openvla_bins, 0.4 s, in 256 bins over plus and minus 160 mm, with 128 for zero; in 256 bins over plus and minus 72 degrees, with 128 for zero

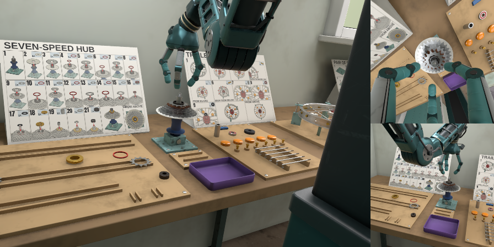R -19 -124 902, -12 94 32, 82 27 -51, 58, tips 0 -38 152, 32 19 152, -32 19 152. Base. Camera 367, 11 -94 -32

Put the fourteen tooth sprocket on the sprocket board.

129 150 139 128 129 128 101 128 128 128 128 128 128 128 128 128 128 128 128
